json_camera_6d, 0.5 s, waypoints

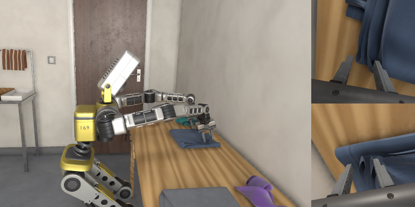R 326 217 1454, 24 89 39, -96 29 -6, 42. L 286 162 1680, 22 93 29, -96 26 -12, 42. Base. Camera 1363, 5 -97 -24
{"right": {"position": [0.326, 0.217, 1.454], "rotation": [0.164, 0.360, -0.918, -0.956, 0.286, -0.058], "gripper": 0.042}, "left": {"position": [0.286, 0.162, 1.680], "rotation": [0.183, 0.252, -0.950, -0.959, 0.258, -0.117], "gripper": 0.042}, "base": [0.000, 0.000, 0.000]}

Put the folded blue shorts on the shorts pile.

{"right": {"position": [0.282, 0.136, 1.426], "rotation": [0.166, 0.336, -0.927, -0.968, 0.237, -0.088], "gripper": 0.060}, "left": {"position": [0.245, 0.079, 1.649], "rotation": [0.183, 0.248, -0.951, -0.973, 0.183, -0.139], "gripper": 0.060}, "base": [0.000, 0.000, 0.000]}
